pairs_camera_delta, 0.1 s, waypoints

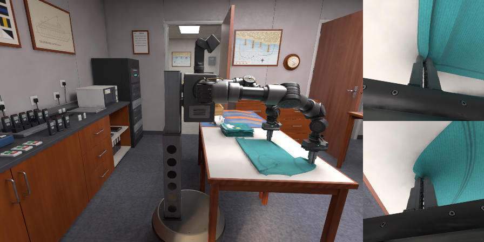R 719 224 1022, 0 96 27, -100 -1 5, 4. L 649 133 1367, 0 96 27, -100 -2 5, 5. Base. Camera 509, 0 -96 -27

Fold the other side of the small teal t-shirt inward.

R: position x=-7 y=-22 z=-6 rotation rx=+0.1 ry=-0.1 rz=-0.1 grip=+1 | L: position x=-2 y=-7 z=-2 rotation rx=-0.2 ry=+0.3 rz=-0.9 grip=+1 | base forward=+0 left=+0 turn_left=+0.0
